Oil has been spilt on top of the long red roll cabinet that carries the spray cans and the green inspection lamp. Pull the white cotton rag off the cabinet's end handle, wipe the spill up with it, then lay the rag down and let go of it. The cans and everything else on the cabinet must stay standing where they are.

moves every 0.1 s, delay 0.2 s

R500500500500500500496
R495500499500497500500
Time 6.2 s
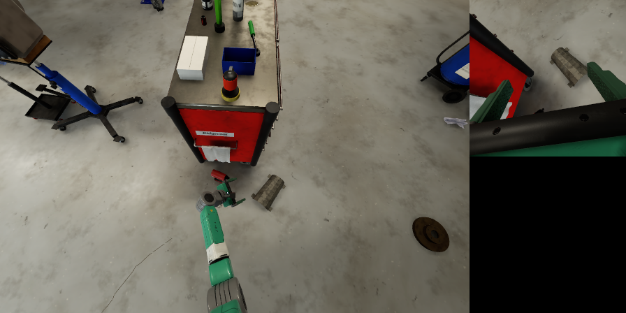C568 R510716291568565535538510408110e496640197

R487501497500491499490
R478503495500485498500
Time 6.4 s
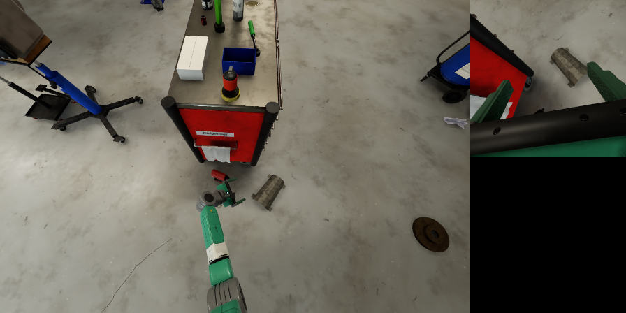C568 R509716291567565536539510409106e496641196

R470504494501479497493
R466503494501476497500
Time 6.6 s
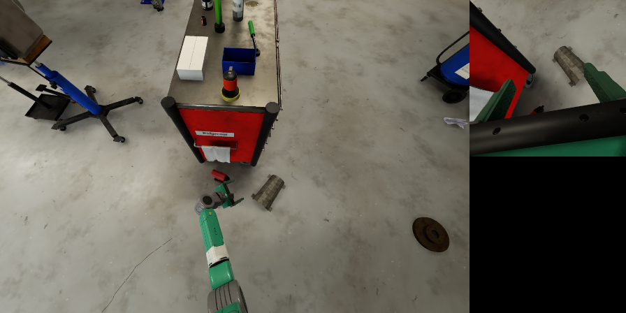C568 R505717290564564543549510413100e497641193

R463503493501475497493
R462504493501474496500
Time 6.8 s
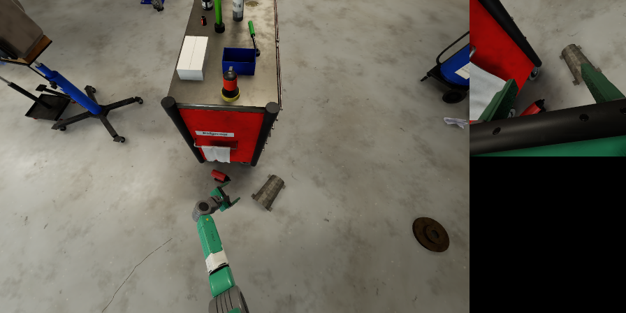C568 R499717289559562551560509420093e498641191

R462504492501474496493
R462504491500474497500
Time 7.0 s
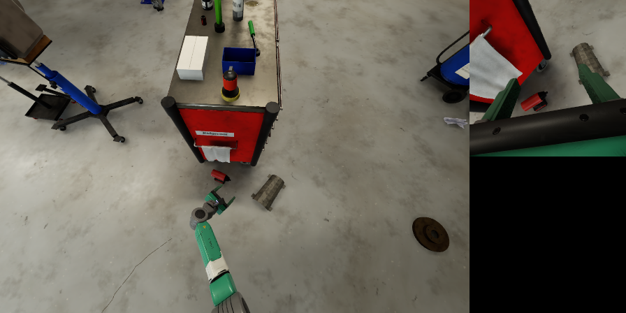C568 R491718288550561562574508433086e500641187

R462504491500474497494
R463504492501475497500
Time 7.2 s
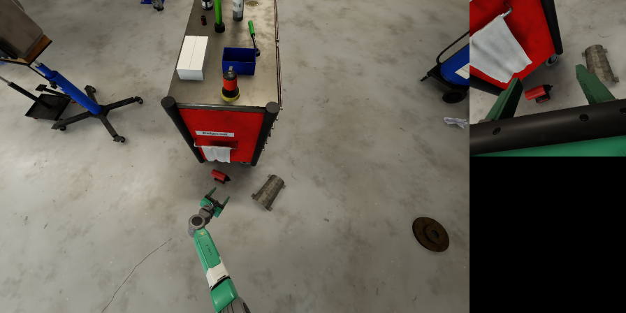C568 R481719285536559572588505453079e503640182

R464504491501476497497
R470503493500480498500
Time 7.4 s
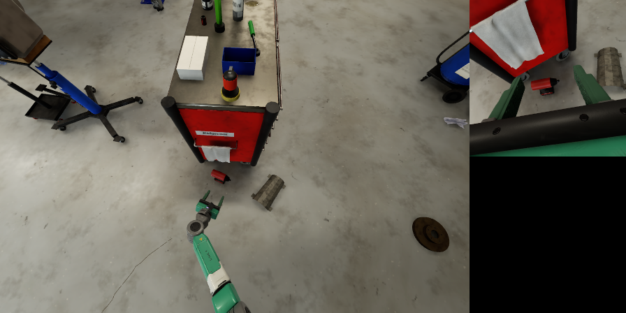C568 R475720284526558577594503465073e504640181

R478502495500485499500
R487501497500491499500
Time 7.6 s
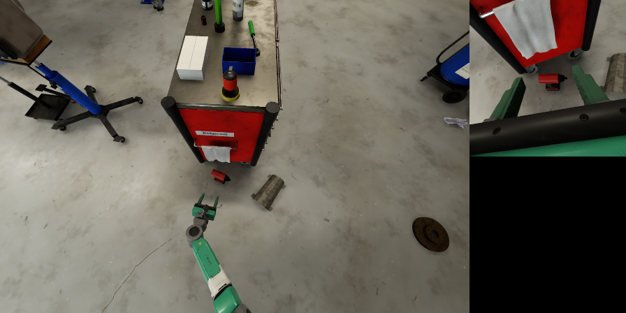C568 R466721282512558581599501485070e506640179

hold
hold
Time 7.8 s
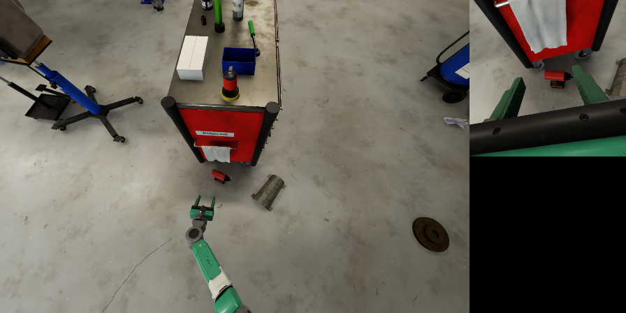C568 R463721281507558581600500492070e507640179

hold
hold
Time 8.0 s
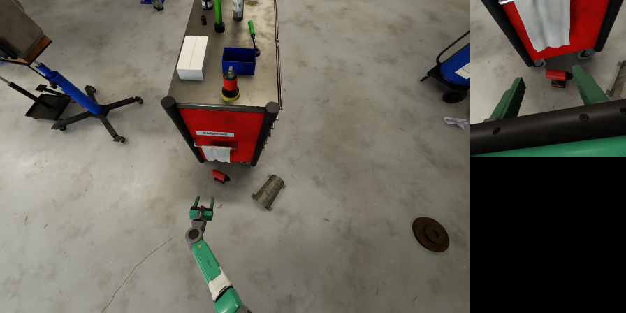C568 R463721281506558581600500492070e507640179

B504500500
B513500500
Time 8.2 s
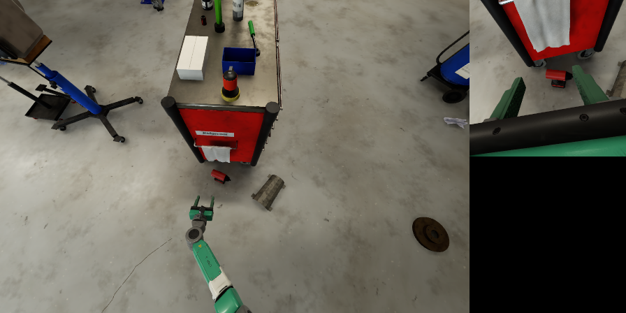C568 R463721281506558581600500492070e507640179

B525500500
B538500500
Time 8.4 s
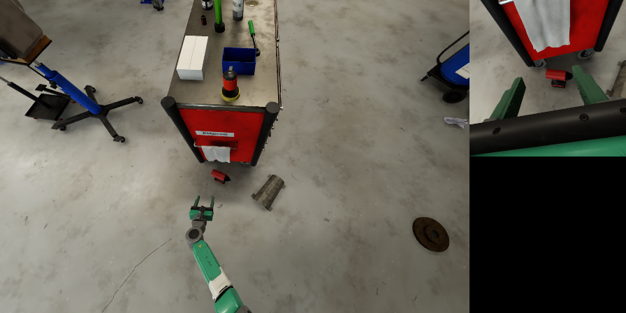C568 R463721281506558581600500492070e507639178

R500500502 B548500500
B556500500
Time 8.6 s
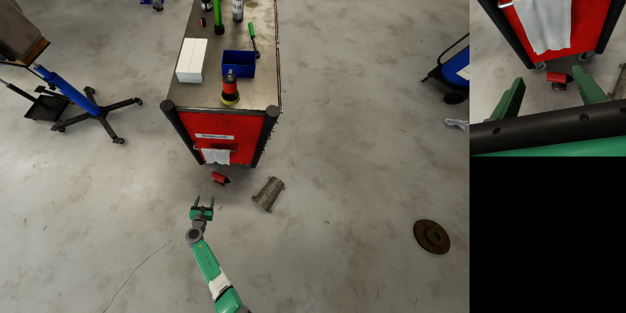C568 R463721281506558581600500492070e507639179

B560500501
B563500501
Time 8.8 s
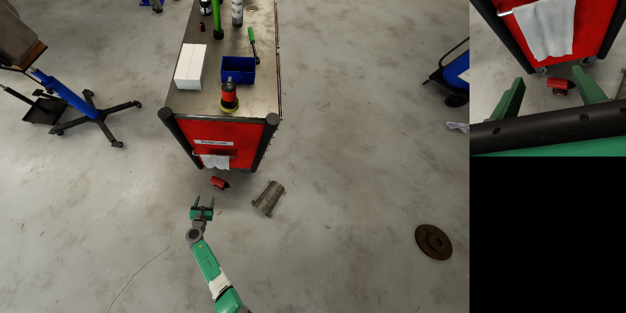C568 R463721281506558582600500492070e506640176

B561500500
B557500500
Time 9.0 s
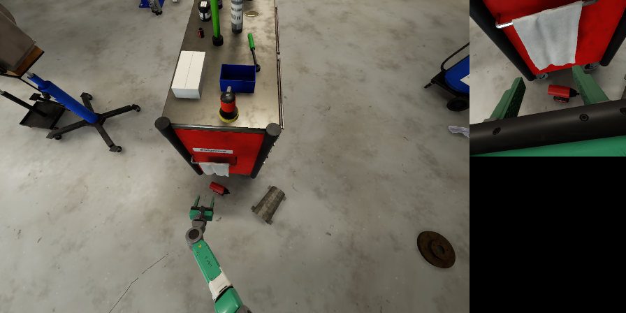C568 R463721281506558582600500492070e507640179

B552500500
B542500500
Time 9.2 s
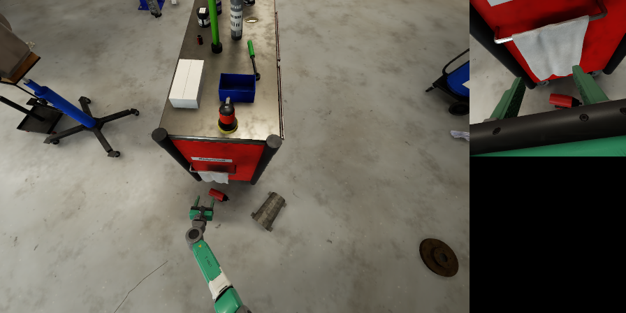C568 R463721281506558581600500492070e506640175

B532500500
B520500500
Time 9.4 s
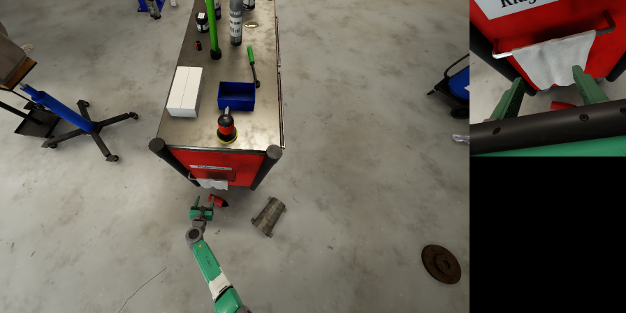C568 R463721281506558582600500492070e507640179

hold
hold
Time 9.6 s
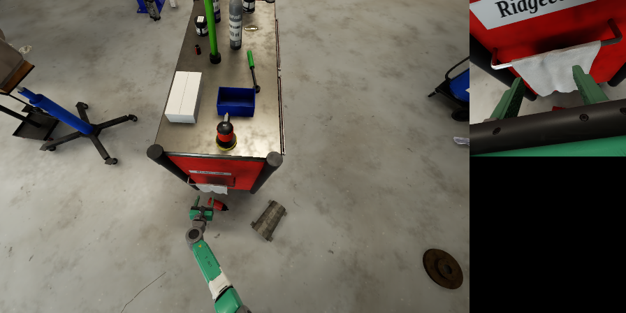C568 R463721281506558582600500492070e507640177

hold
hold
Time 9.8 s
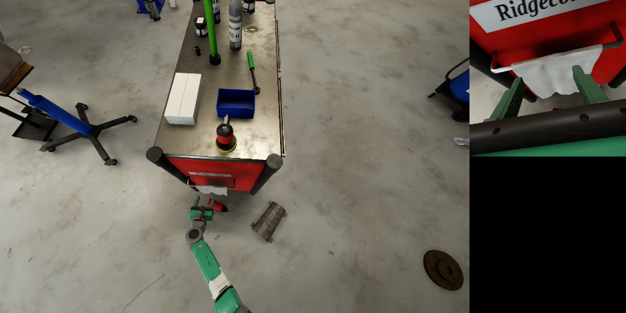C568 R463721281506558581600500492070e507640179

hold
hold
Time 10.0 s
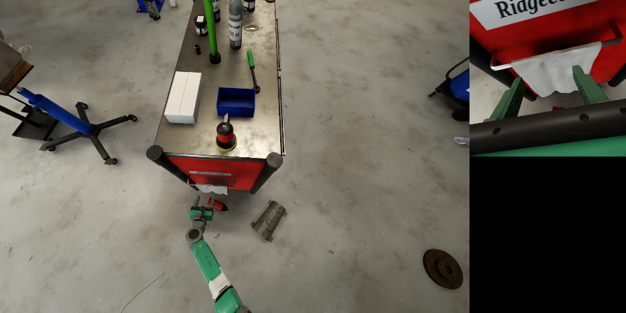C568 R463721281506558581600500492070e507640179

R503506508
R505513517
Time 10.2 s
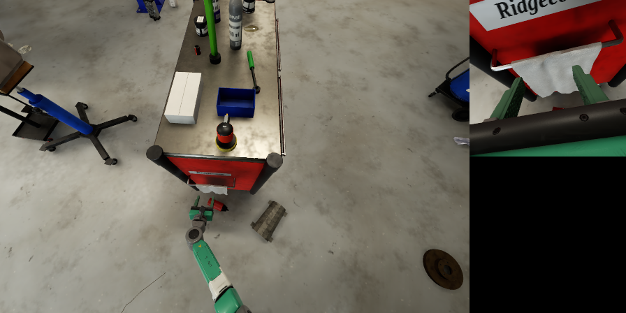C568 R463721281506558581600500492070e507640179

R507519525
R509521527
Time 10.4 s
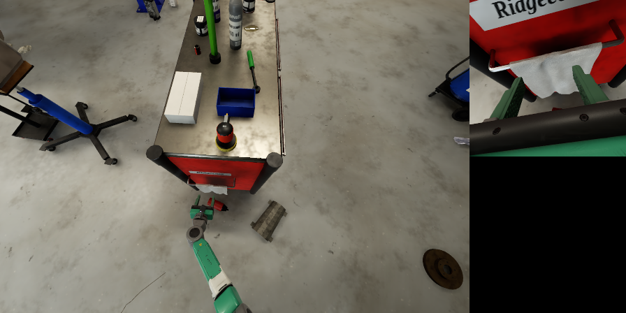C568 R464724285506558582600500492070e505640182

R508518523500500500500
R505513516
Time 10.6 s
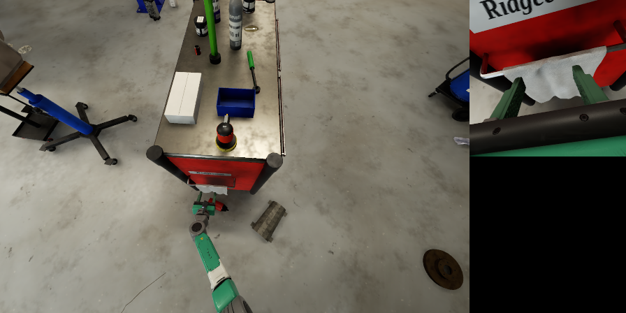C568 R466728291506557582600500492070e501641187

R503507507
hold
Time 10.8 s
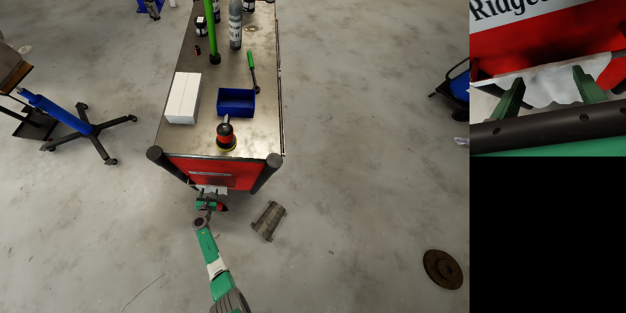C568 R467731294506557582600500492070e498641191

hold
hold
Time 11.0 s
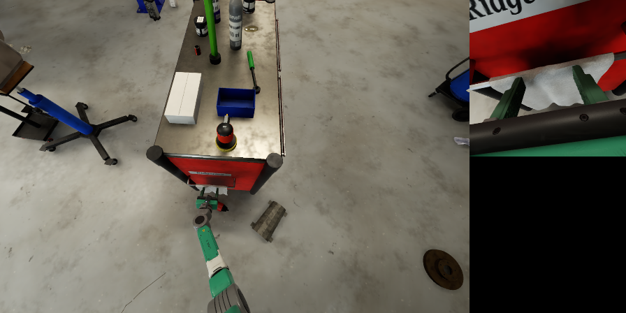C568 R468732295507557582600500492070e498641192

R499500501
R500501503
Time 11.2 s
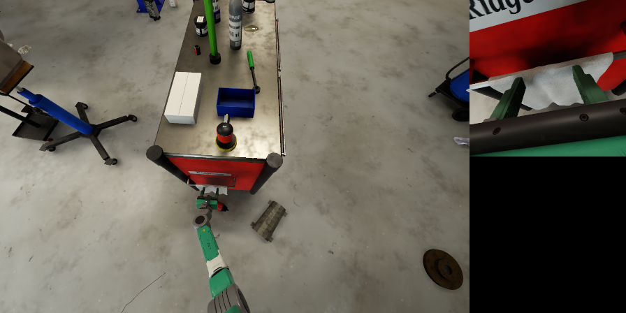C568 R468732295506557582600500492070e498641192

R500502504
R500503505
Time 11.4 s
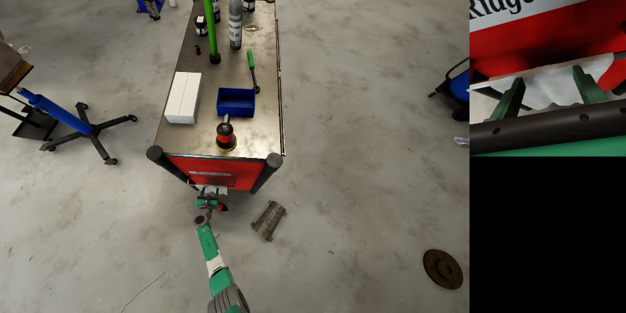C568 R467732295507557582600500492070e498641192

R500503505
R500503505
